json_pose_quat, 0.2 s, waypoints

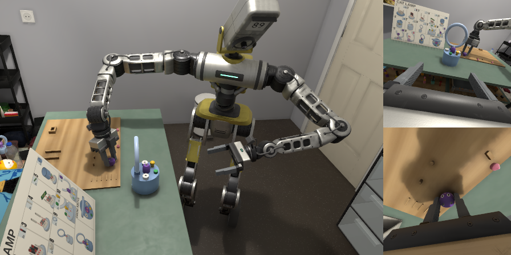R 433 -404 31, 5 20 -98, -97 24 0, 34. L 419 13 129, 40 -89 -21, -91 -41 -1, 110. Base. Camera 1208 40 798, -82 -13 -56, -22 97 9
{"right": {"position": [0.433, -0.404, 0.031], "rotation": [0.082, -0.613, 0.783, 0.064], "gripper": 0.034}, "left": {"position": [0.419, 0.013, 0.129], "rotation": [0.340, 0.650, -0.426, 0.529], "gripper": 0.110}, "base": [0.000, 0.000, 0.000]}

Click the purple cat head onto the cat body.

{"right": {"gripper": 0.023}}
